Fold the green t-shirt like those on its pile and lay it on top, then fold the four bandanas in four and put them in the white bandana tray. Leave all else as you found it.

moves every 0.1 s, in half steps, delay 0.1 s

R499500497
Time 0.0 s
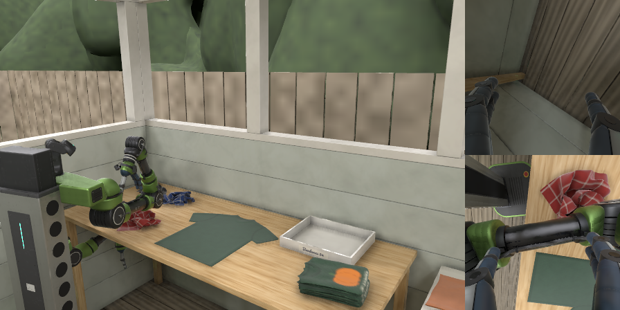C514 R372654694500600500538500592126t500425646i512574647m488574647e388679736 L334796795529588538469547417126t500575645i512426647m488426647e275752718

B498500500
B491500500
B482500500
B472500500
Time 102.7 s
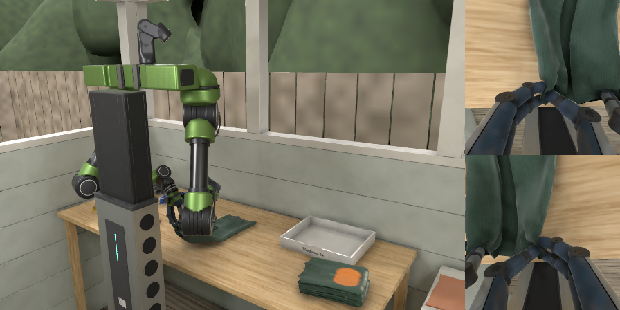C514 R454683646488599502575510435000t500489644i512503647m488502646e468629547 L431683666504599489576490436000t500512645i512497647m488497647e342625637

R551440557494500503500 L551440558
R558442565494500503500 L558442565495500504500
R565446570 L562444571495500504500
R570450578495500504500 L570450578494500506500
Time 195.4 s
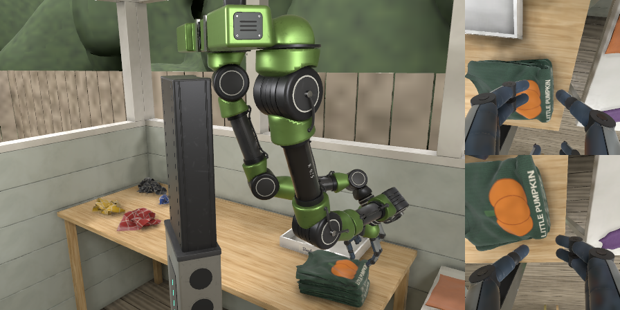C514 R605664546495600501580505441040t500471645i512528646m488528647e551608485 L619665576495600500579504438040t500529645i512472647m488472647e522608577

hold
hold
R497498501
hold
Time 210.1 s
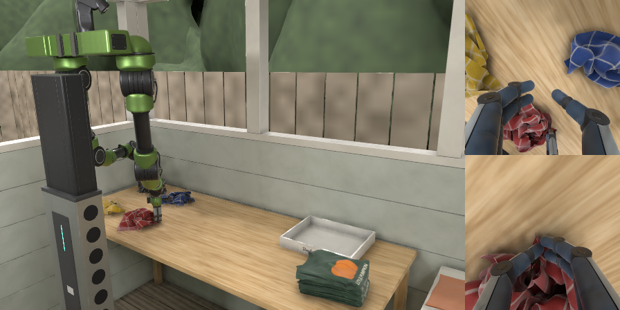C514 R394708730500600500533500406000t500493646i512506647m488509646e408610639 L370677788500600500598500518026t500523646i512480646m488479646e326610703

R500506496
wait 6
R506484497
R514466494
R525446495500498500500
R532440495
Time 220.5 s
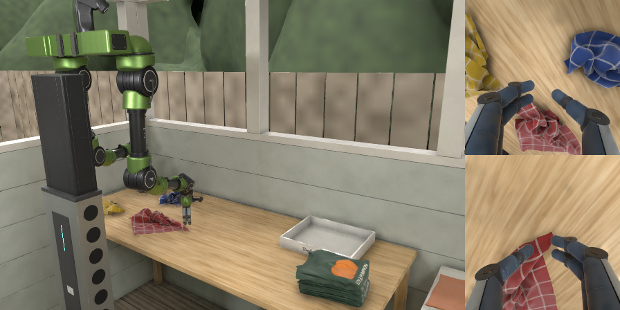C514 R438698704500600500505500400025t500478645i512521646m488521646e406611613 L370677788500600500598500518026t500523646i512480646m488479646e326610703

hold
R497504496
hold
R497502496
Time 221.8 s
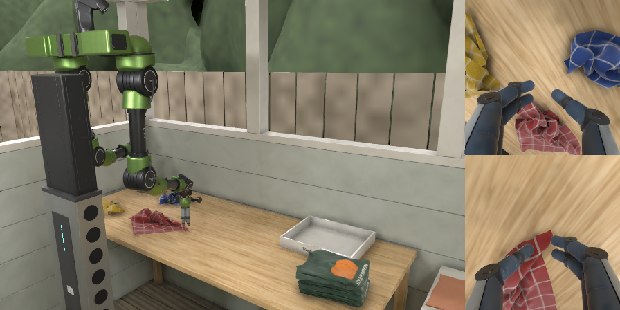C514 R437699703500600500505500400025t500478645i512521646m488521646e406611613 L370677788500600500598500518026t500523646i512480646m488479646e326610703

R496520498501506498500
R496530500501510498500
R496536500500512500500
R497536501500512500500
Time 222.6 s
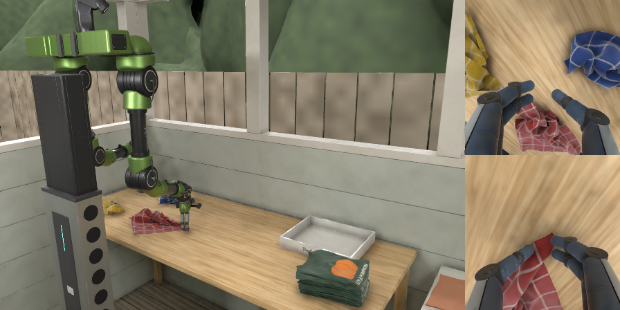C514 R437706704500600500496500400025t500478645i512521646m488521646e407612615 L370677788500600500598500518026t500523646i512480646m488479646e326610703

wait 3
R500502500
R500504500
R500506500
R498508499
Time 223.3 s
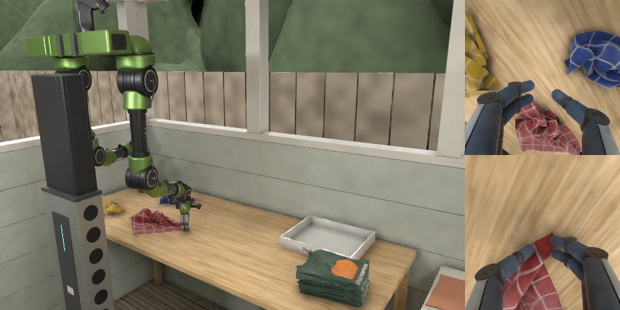C514 R437707704500600500496500400025t500478645i512521646m488521646e407612615 L370677788500600500598500518026t500523646i512480646m488479646e326610703

R499508497
R499508497
R499508497
R499508497
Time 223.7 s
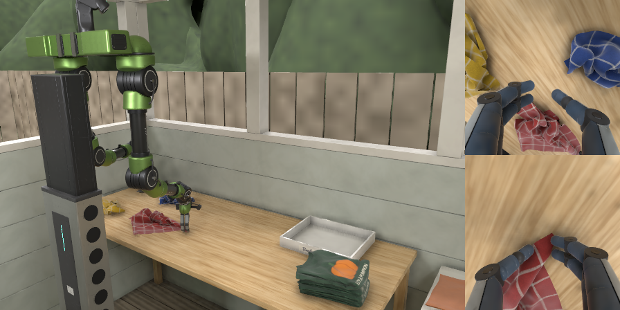C514 R437708704500600500496500400025t500478645i512521646m488521646e407612615 L370677788500600500598500518026t500523646i512480646m488479646e326610703

Rt500499501
R499508497
Ri500500501
Rt500498501
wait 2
Rt500504500i500495500m500496500
R499508497
Rt500504500m500496500
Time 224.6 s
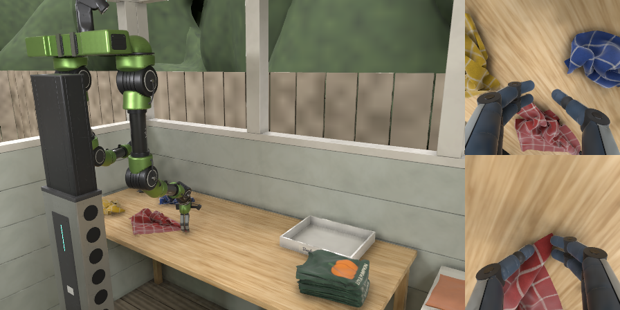C514 R437708704501600500496500400020t500481645i512518646m488519646e407612616 L370677788500600500598500518026t500523646i512480646m488479646e326610703

R500506496t500504500i500496500m500496500
R498506495t500504500i500496500m500496500
Ri500496500m500496500
Rt500504500i500496500m500496500
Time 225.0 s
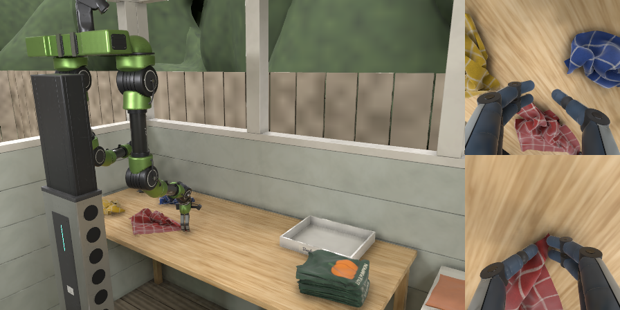C514 R437708704501600500496500400012t500485645i512514646m488515646e407612616 L370677788500600500598500518026t500523646i512480646m488479646e326610703

Ri500496500m500496500
Rt500503500i500496500m500496500
R499508497t500503500i500496500m500495500
Ri500496500m500495500
Rt500503501i500496501m500495500
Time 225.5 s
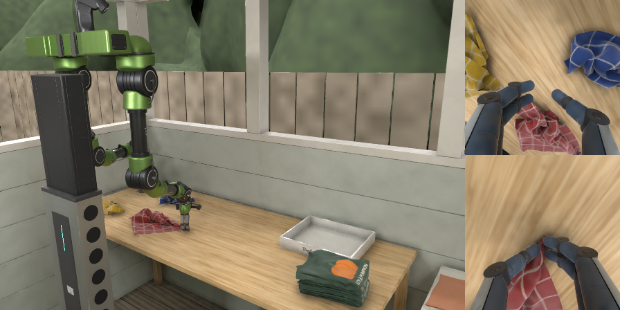C514 R437708704501600500496500400004t500488645i512510646m488510647e407612616 L370677788500600500598500518026t500523646i512480646m488479646e326610703

R498506495t500503501m500495500
Rt500499500i500495500m500494500
R498508495i500500499m500494500
Rt500503499i500497499m500497499
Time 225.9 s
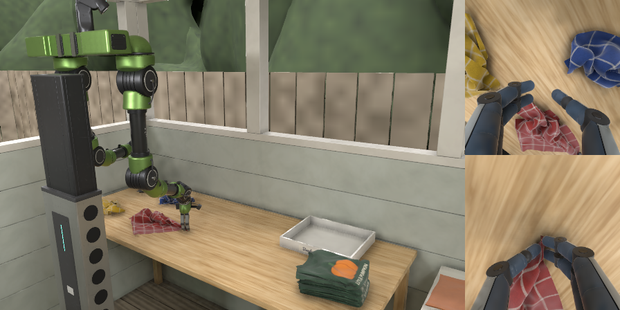C514 R437708704501600500496500400001t500488646i512507647m488506648e407612615 L370677788500600500598500518026t500523646i512480646m488479646e326610703

R499506497t500508498i500496498m500496498
Rt500511497i500493498m500494497
Rt500511496i500492497m500493496
hold
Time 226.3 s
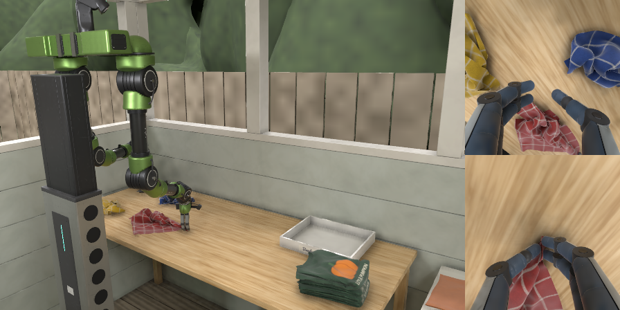C514 R437708704500600500496500400000t500489646i512507647m488505647e407612616 L370677788500600500598500518026t500523646i512480646m488479646e326610703

hold
hold
hold
hold
hold
R499508497
hold
hold
R497506496
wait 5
R498494499
R496484498
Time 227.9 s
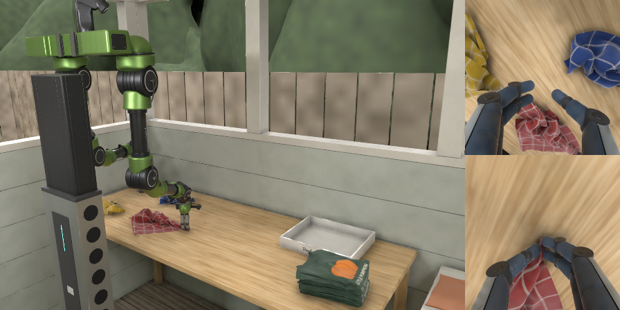C514 R437708704501600500496500400000t500490646i512507647m488506647e407612616 L370677788500600500598500518026t500523646i512480646m488479646e326610703

R495470502
R494462503499502502500
R495458504
R495462504
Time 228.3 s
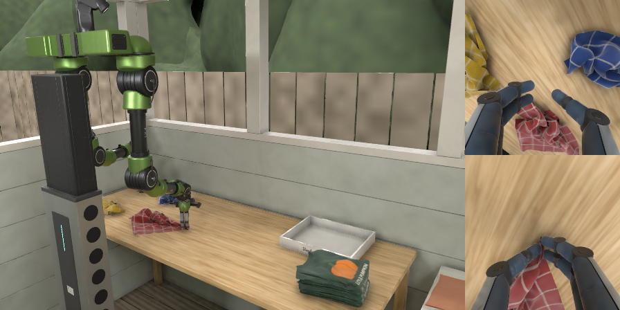C514 R436704704500600500496500400000t500490646i512507647m488506647e407612614 L370677788500600500598500518026t500523646i512480646m488479646e326610703

hold
R497486501
hold
hold
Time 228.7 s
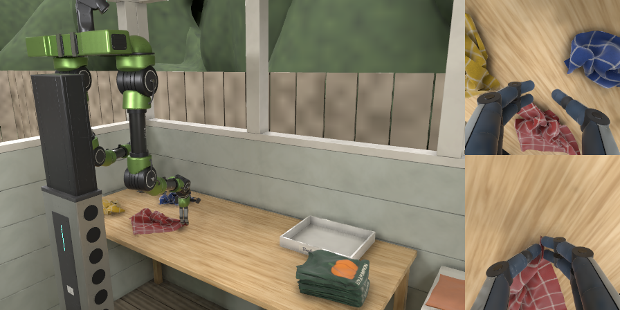C514 R435699705500600499495499400000t500490646i512507647m488506647e406611613 L370677788500600500598500518026t500523646i512480646m488479646e326610703

hold
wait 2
R499502502 L504506488500508500500
R498502504 L508512477500516500500
R497504505 L512518465500526500500
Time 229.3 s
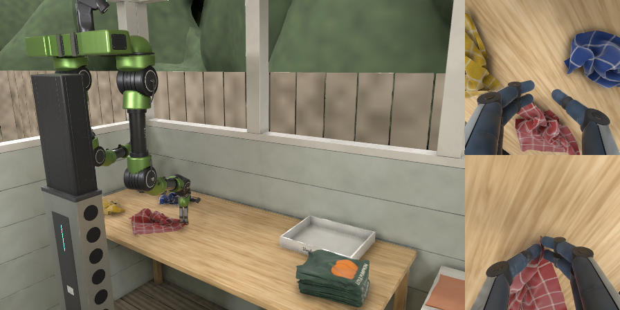C514 R435699705500600499495499400000t500490646i512507647m488506647e406611613 L370677788500600500598500518026t500523646i512480646m488479646e326610703

R494504506 L514522460500530500500
R494502506 L516524457500534500500
R494502508 L518526453500538500500
R493502510 L519530451500542500500
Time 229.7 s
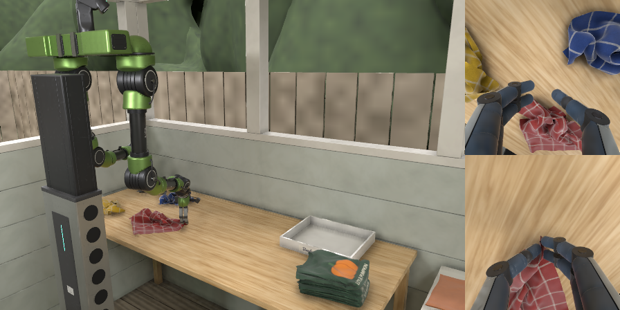C514 R435699706500600499495499400000t500490646i512507647m488506647e407612613 L372680782499600500600501503026t500523646i512480646m488479646e326611701

R494502511 L518534449498544499500
R493502512 L520538445498546499500
R493502512 L520540445498548499500
R492504511 L519542442500550500500
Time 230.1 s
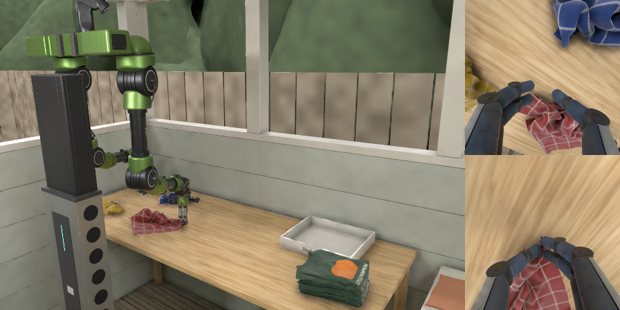C514 R434699708500600499495499400000t500490646i512507647m488506647e408612615 L375686774499600500597501477026t500523646i512480646m488479646e327611700

R492504511 L518542444501552498500
R493504510 L519542442501550498500
R493502510 L519540442498550499500
R494502511 L517538446498546499500
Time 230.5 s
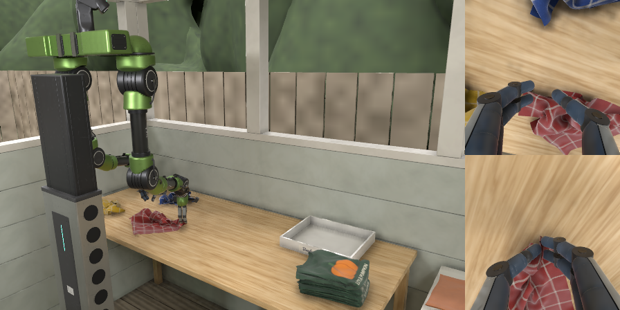C514 R433700710500600499495499400000t500490646i512507647m488506647e408612616 L378691766500600500589500455026t500523646i512480646m488479646e327611699

R494502511 L515538451498544499500
R494502511 L511540463500538500500
R495502509 L508544472500534500500
R494502508 L504554484500526500500
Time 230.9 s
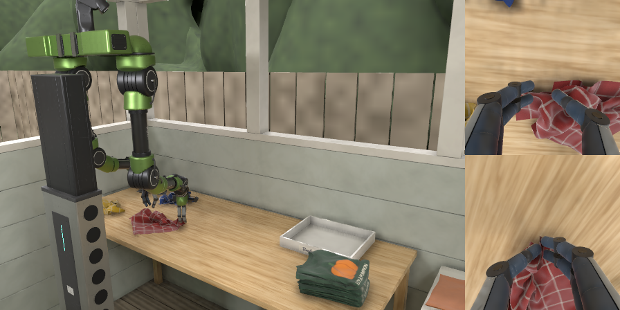C514 R432700711500600499495499400000t500490646i512507647m488506647e408612618 L381697758500600500576500435026t500523646i512480646m488479646e328611700

R494502506 L503560490
L500548496500508500500
L499530497
hold
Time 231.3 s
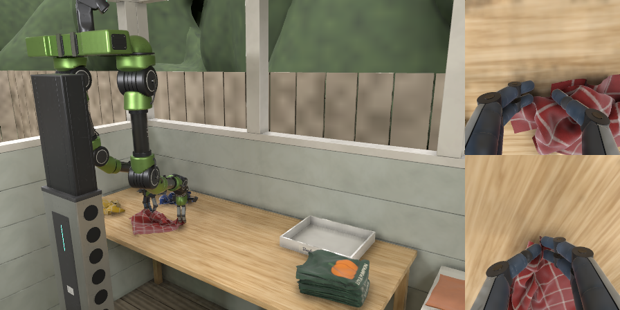C514 R431700713500600499495499400000t500490646i512507647m488506647e409612619 L381706757500600500568500427026t500523646i512480646m488479646e331610704

hold
hold
hold
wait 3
L500502500
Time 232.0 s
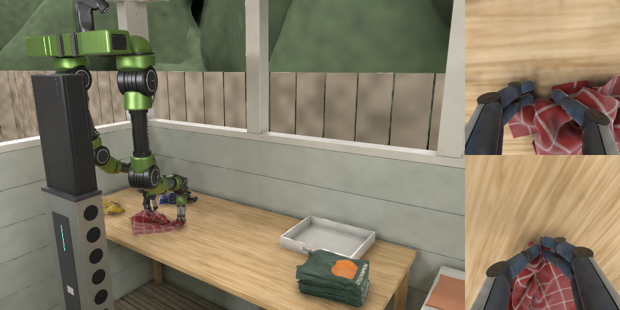C514 R431700713500600499495499400000t500490646i512507647m488506647e409612619 L381707756500600500568500427026t500523646i512480646m488479646e331610704

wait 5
L501502498
L501504498
L500506500
L498506499
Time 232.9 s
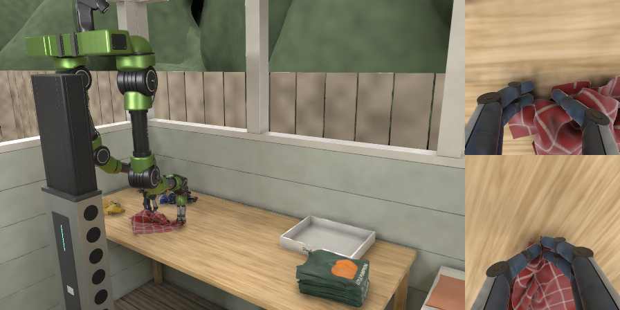C514 R431700713500600499495499400000t500490646i512507647m488506647e409612619 L382707757500600500568500427026t500523646i512480646m488479646e331610704

L498506499
L498508499
R500502500 L498506499
hold
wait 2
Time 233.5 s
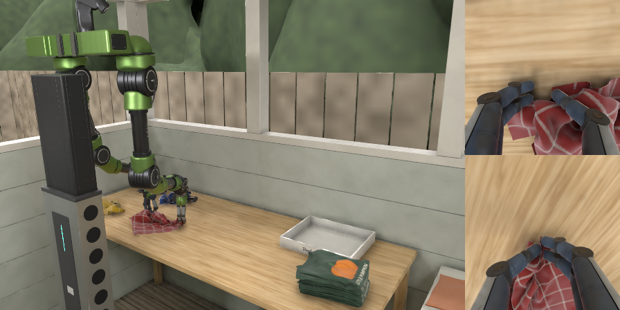C514 R431700713500600499495499400000t500490646i512507647m488506647e409612619 L382708757500600500568500427026t500522645i512480646m488479646e332610705

hold
L499506502
L501504512
L502504522
L502504530
L503506533
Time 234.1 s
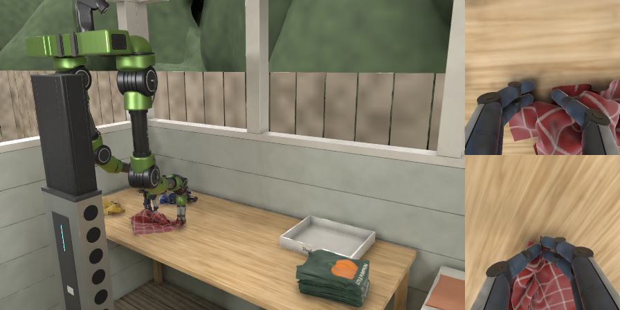C514 R431700713500600499495499400000t500490646i512507647m488506647e409612619 L382708758500600500568500427026t500523645i512480646m488479646e332609706

L504506536
L504504536t500499500
L504504536
L503504533
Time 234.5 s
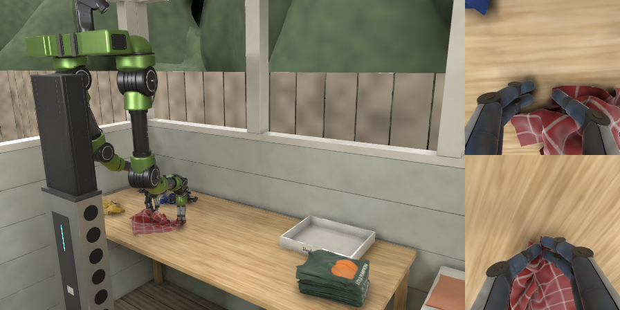C514 R431700713500600499495499400000t500490646i512507647m488506647e409612619 L383708764500600500568500426026t500523645i512480646m488479646e335608712

L501504523
L500504513
hold
hold
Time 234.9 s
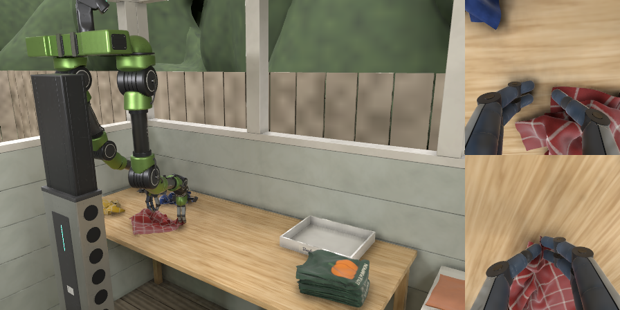C514 R431700713500600499495499400000t500490646i512507647m488506647e409612619 L383708767500600500568500426026t500522645i512480646m488479646e336606716

hold
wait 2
L498486499500498500500
L499474497502494501500
L499470497500484500500
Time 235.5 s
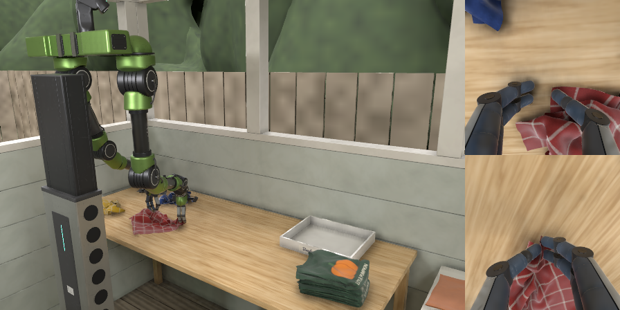C514 R431700713500600499495499400000t500490646i512507647m488506647e409612619 L383706768500600500569500427026t500522645i512480646m488479646e336607715

L500474496502476501500
L500482496500468500500
L502486496500462500500
L501488494500456500500
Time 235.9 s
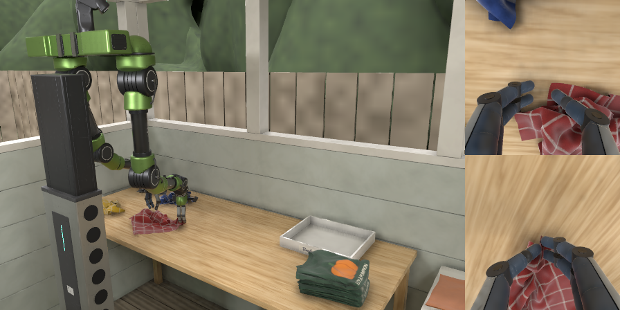C514 R431700713500600499495499400000t500490646i512507647m488506647e409612619 L383703767499600500578500438025t500522645i512480646m488479646e333608710

L502488492500454500500
L502490488500452500500
L505492487501452498500
L504494484501454498500
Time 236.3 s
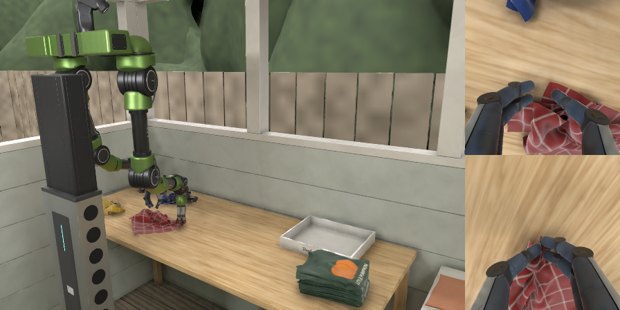C514 R431700713500600499495499400000t500490646i512507647m488506647e409612619 L383701766499600500590501457025t500522645i512480646m488479646e331610706

L506496485501456498500
L505498487500458500500
L505500487500462500500
L505500487502466501500
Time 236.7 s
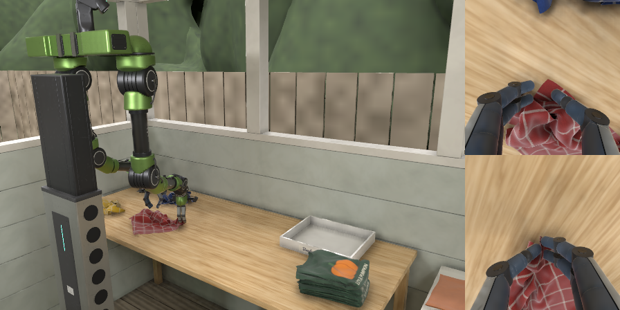C514 R431700713500600499495499400000t500490646i512507647m488506647e409612619 L384700764500600500598500479025t500522645i512480646m488479646e328611700

L503500486500470500500
L503500490
L501500494501488498500
hold
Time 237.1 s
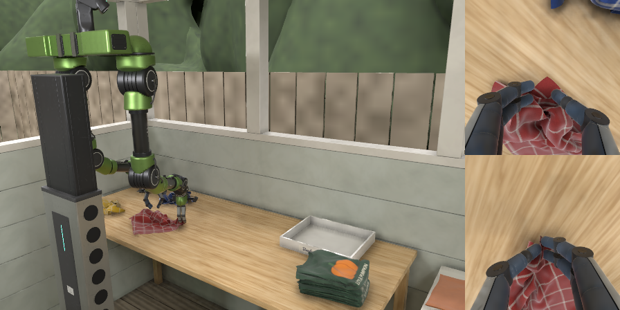C514 R431700713500600499495499400000t500490646i512507647m488506647e409612619 L385700763500600500600500494025t500522645i512480646m488479646e326611696

hold
hold
hold
hold
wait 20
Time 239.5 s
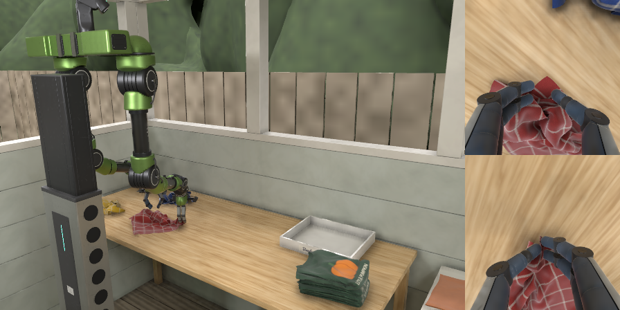C514 R431700713500600499495499400000t500490646i512507647m488506647e409612619 L385700762500600500600500495025t500522645i512480646m488479646e326611695

hold
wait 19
L502506496500508500500
L507512495500516500500
L512518490500526500500
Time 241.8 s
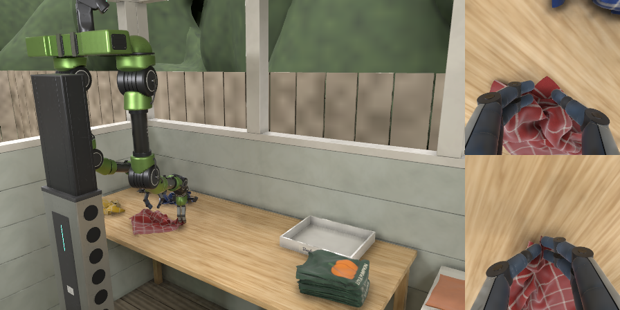C514 R431700713500600499495499400000t500490646i512507647m488506647e409612619 L385700762500600500600500494025t500522645i512480646m488479646e326611695

L515524488500532500500
L516526486500536500500
L518526487500538500500
L515524488500534500500
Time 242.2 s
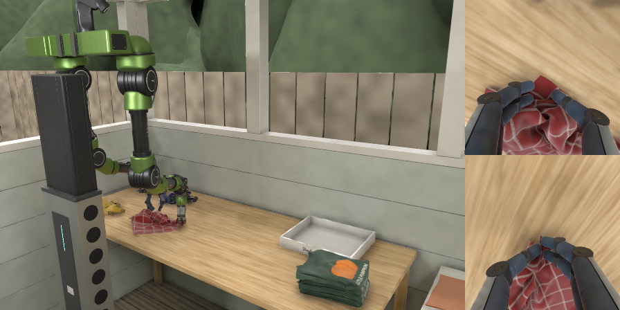C514 R431700713500600499495499400000t500490646i512507647m488506647e409612619 L388704760500600500597500475025t500522645i512480646m488479646e329611699

L515520490500530500500
L509514491500520500500
hold
hold
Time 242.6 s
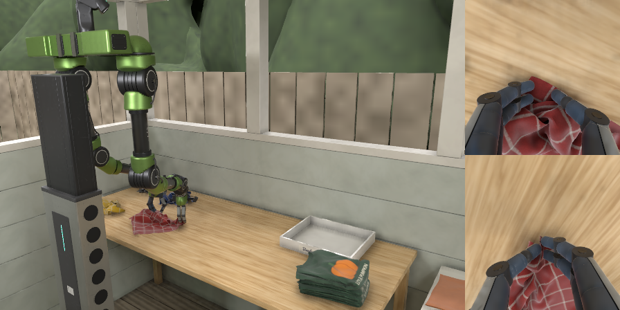C514 R431700713500600499495499400000t500490646i512507647m488506647e409612619 L390707759500600500593500462025t500522645i512480646m488479646e331610702

hold
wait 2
L500504500
L500506500
L500508500
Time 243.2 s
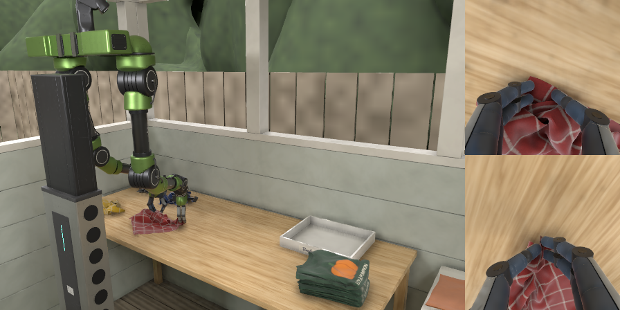C514 R431700713500600499495499400000t500490646i512507647m488506647e409612619 L390707759500600500592500462025t500522645i512480646m488479646e332610703

L498508499
L498508499
L498508499t500501500
hold
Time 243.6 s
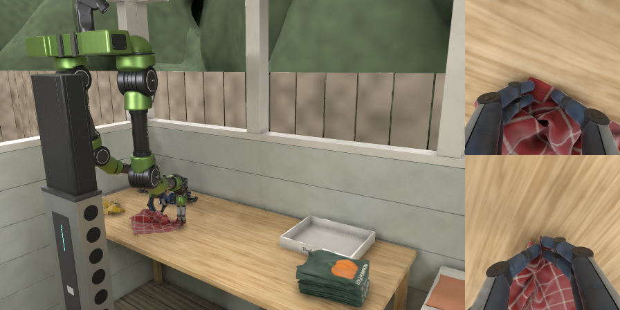C514 R431700713500600499495499400000t500490646i512507647m488506647e409612619 L390708759500600500592500462025t500522645i512480646m488479646e332610703

Li500499501
L499506497m500499501
hold
Li500498501
